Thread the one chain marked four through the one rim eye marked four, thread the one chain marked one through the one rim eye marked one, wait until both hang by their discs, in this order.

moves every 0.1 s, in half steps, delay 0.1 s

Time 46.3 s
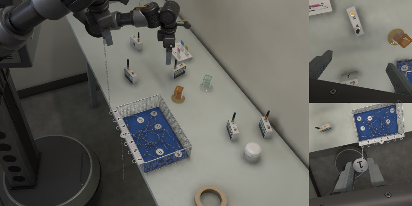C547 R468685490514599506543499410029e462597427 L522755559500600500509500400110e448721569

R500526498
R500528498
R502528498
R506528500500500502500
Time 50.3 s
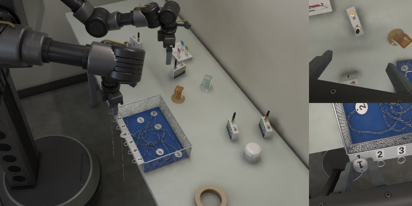C547 R468772489500600500544499410029e485667443 L522755559500600500509500400110e448721569

R500502500500500502509
hold
R500500500
hold
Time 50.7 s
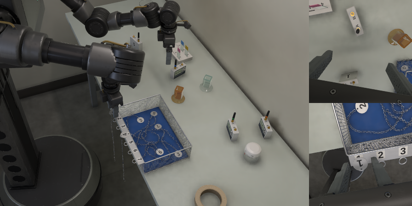C547 R468773489500600500544500410044e485668443 L522755559500600500509500400110e448721569

hold
hold
hold
hold
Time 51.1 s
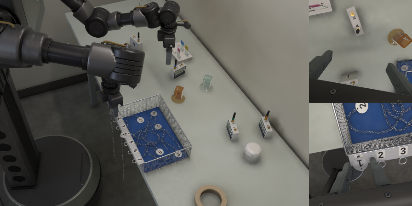C547 R467773489500600500544500410038e485668443 L522755559500600500509500400110e448721569

R500488500
R500472500
R506448502e504452502
R510426504500500500522e504432500
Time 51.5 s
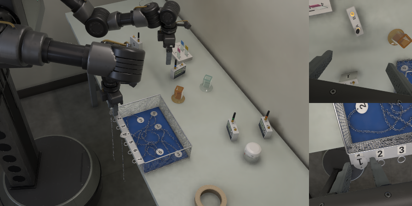C547 R468771489500600500544500410038e486666442 L522755559500600500509500400110e448721569

R520410511e502420500 Le500498500
R525404513e498416498
R529408513
R527418513
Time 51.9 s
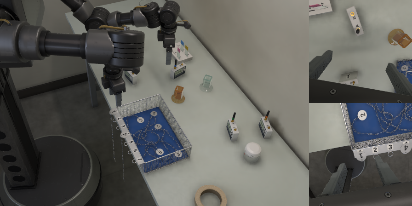C547 R471754491500600500544500410060e486651442 L522755559500600500509500400110e448721569

R518444509
R510470504
R504488502
R502496500
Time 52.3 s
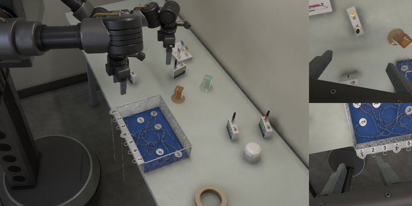C547 R475741493500600500544500410060e485641441 L522755559500600500509500400110e448721569

hold
hold
hold
hold
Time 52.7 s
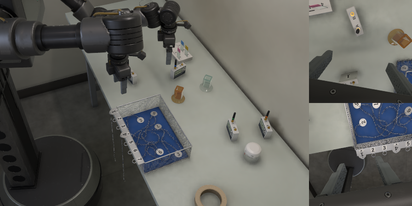C547 R475741493499600500544500410060e485640441 L522755559500600500509500400110e448721569

hold
hold
hold
hold
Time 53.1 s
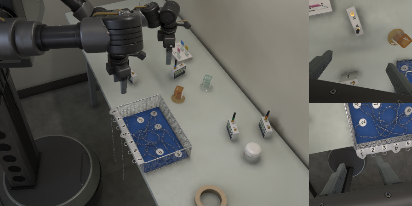C547 R475741493500600500544500410060e485640441 L522755559500600500509500400110e448721569

hold
hold
hold
hold
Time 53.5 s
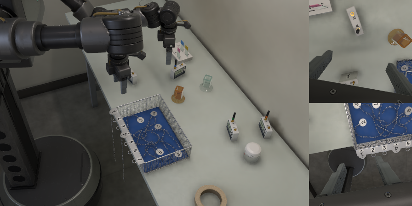C547 R475741493500600500544500410060e485640441 L522755559500600500509500400110e448721569

hold
hold
hold
hold
